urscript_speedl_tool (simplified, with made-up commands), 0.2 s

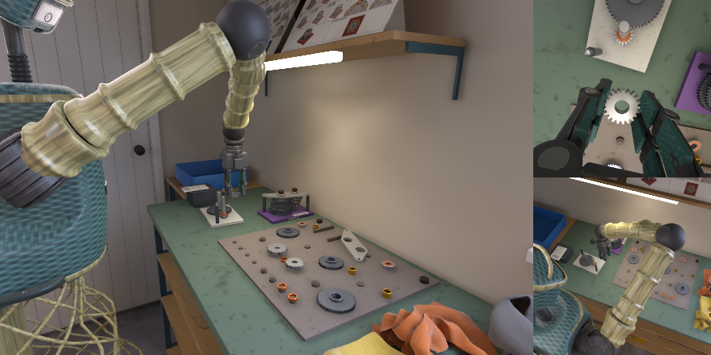R -115 352 1134, 0 100 0, 91 0 41, 37. Base. Camera 499, 0 26 97, 100 0 0

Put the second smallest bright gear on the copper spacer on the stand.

speedl(in_tool([0.213, -0.055, 0.002, 0.03, 0.01, 0.00]), a=5)
rq_move(192)
set_base([0.000, 0.000, 0.00])
